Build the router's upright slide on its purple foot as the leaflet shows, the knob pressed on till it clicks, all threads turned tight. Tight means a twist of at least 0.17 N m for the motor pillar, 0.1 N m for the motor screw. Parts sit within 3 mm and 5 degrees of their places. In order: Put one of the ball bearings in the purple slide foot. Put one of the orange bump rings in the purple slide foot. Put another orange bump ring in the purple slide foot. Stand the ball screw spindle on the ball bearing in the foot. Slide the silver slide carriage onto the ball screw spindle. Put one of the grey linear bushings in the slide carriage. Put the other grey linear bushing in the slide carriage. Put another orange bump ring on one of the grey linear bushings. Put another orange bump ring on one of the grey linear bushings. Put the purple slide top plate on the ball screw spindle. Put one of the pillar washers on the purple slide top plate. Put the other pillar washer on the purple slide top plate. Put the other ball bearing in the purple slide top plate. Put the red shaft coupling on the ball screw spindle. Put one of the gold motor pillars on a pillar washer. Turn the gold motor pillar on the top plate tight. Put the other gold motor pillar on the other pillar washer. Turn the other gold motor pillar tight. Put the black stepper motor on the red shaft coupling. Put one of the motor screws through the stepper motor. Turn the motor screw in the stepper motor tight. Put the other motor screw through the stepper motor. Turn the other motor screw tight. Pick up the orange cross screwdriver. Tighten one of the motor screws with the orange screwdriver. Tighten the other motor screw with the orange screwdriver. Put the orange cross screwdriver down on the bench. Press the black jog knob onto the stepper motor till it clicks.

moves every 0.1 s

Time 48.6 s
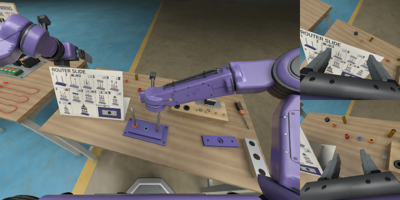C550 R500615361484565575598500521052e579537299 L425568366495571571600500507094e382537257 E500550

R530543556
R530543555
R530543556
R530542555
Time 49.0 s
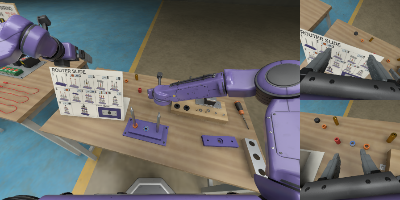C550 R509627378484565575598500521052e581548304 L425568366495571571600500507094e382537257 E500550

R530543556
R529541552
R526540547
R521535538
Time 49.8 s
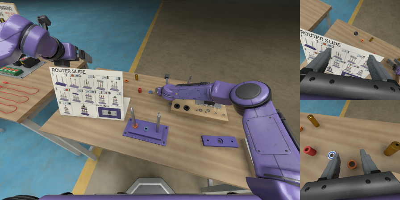C550 R522648401484564575598500521052e579567309 L425568366495571571600500507094e382537257 E500550

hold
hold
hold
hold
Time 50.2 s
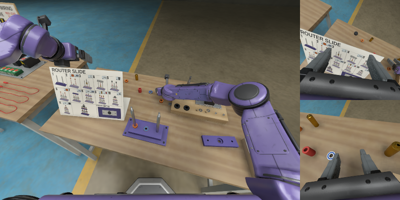C550 R522648402484564575598500521052e579568309 L425568366495571571600500507094e382537257 E500550

hold
R500499499
R501498494500502500500
R502497486500505500500
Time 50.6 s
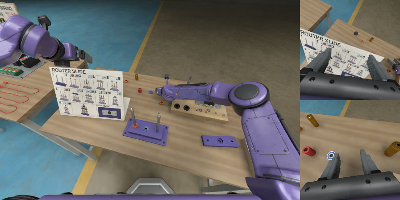C550 R522648401484564575598500521052e579568309 L425568366495571571600500507094e382537257 E500550

R503495474500510500500
R503494462500514500500
R504494456500517500500e502479496
R505496454500518500500
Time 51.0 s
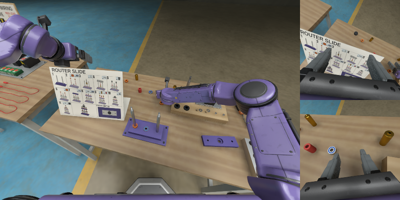C550 R522646392493564576600500509052e581564308 L425568366495571571600500507094e382537257 E500550

R504501464500515500500
R503506475
R502507486
R501505494
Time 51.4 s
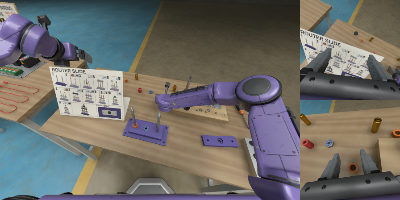C550 R524647383502564577600500497052e580561308 L425568366495571571600500507094e382537257 E500550

hold
R500501499500501500500
hold
hold
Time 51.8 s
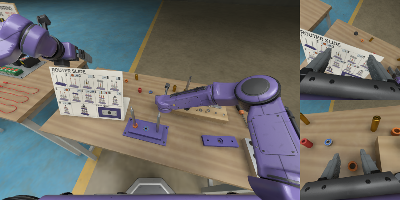C550 R524648382503564577600500496052e580561308 L425568366495571571600500507094e382537257 E500550

hold
R500496496
R500493492500500499500
R500496491
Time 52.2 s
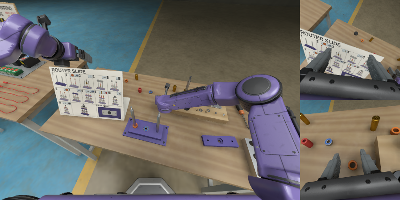C550 R523647381503564577600500496052e580560307 L425568366495571571600500507094e382537257 E500550

R500502492
R500506495
hold
hold
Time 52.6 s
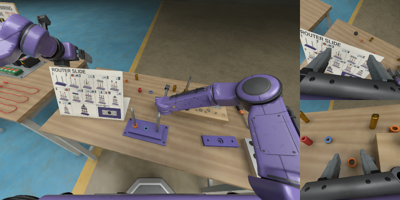C550 R523648380504564577600499496052e580560307 L425568366495571571600500507094e382537257 E500550

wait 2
R500505500
R500510500500501501500
R500516500
R500518500
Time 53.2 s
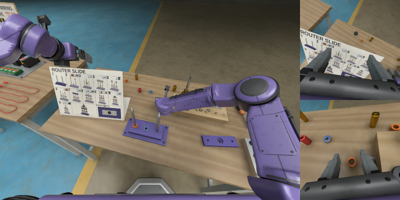C550 R523650380504564577600500495052e579562308 L425568366495571571600500507094e382537257 E500550

R500518500
R500515500
R501511500
hold
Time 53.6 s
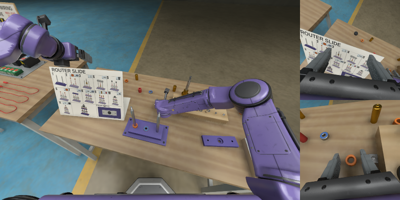C550 R523655380504564576600500495052e578565309 L425568366495571571600500507094e382537257 E500550

hold
R500501499500500500495
hold
R500500500500500500495
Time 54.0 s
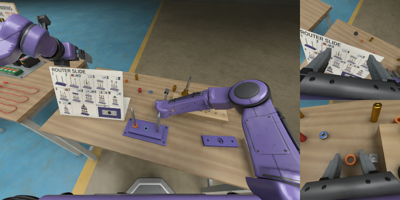C550 R524656380504564577600500495047e578565309 L425568366495571571600500507094e382537257 E500550

R500500500
R500500500500500500495
hold
R500500500500500500495
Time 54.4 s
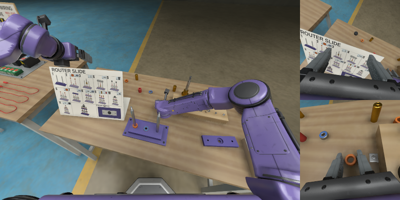C550 R524656380504564577600500495037e578566309 L425568366495571571600500507094e382537257 E500550

hold
R500500500500500500495
hold
R500500500500500500495
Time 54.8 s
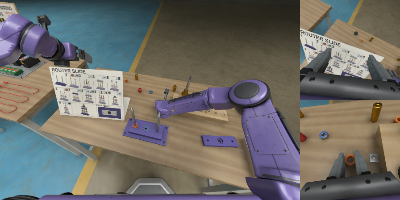C550 R523656380504564577600500495027e578566309 L425568366495571571600500507094e382537257 E500550

hold
R500500500500500500495
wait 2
R500492500
R500483500
R501465500500501500500
